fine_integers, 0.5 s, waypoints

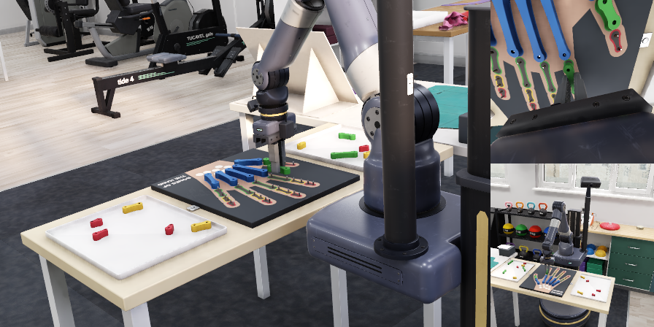R 443 -18 844, 0 0 -100, 20 -98 0, 10. Base. Camera -728 968 1375, 75 -57 -32, -63 -77 -10
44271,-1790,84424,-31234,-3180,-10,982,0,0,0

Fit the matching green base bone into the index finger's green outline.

44311,-1795,82796,-31234,-3183,-3,20,20,-15,4
